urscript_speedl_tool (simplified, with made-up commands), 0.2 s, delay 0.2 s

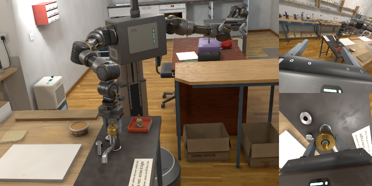R -182 693 1280, 0 100 0, 91 0 -42, 60. L 490 349 1740, -55 17 -82, -83 4 56, 110. Base. Camera 800, -3 37 93, 100 8 0

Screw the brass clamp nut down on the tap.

right: speedl(in_tool([0.001, 0.002, -0.002, 0.00, 0.00, -0.18]), a=5)
right: rq_move(105)
left: speedl(in_tool([0.000, 0.000, 0.000, 0.00, 0.00, 0.00]), a=5)
left: rq_move(0)
set_base([0.000, 0.000, 0.00])
